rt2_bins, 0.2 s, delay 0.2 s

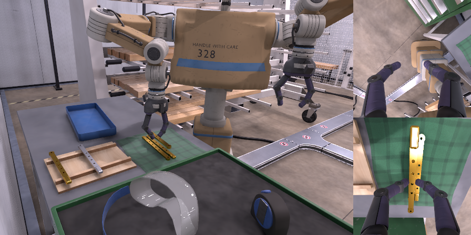R 308 -231 58, 0 0 -100, -64 77 0, 12, tips 0 -14 146, 0 14 146. L 318 220 223, 0 0 -100, 0 -100 0, 50, tips 0 34 146, 0 -33 147. Base. Camera 1111 -99 459, -92 -7 -37, -9 99 5

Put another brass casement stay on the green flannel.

0 126 129 119 128 128 128 255 128 127 129 128 130 130 128 128 128 128 128 128 154 128 128 128 128 128 128 128 128 128
